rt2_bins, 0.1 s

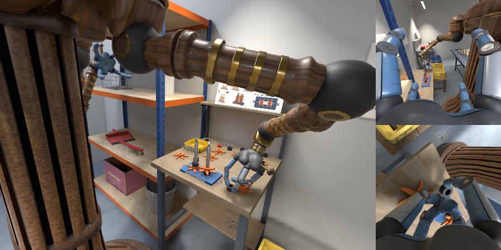R 436 -409 36, -39 23 -89, -18 93 32, 0, tips 0 22 146, 32 -1 179, -1 32 179, 27 1 109. L 300 302 550, -6 -100 4, -74 7 67, 195, tips 0 110 179, 110 0 179, 0 -110 179, -110 0 179. Base. Camera -200 -653 495, 74 61 -28, 65 -76 4

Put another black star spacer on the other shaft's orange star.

0 131 136 143 128 128 120 255 128 128 128 128 128 128 128 128 128 128 128 128 128 128 128 128 128 128 0 128 128 128 128 128 128 128 128 128 128 128 128 128 128 128
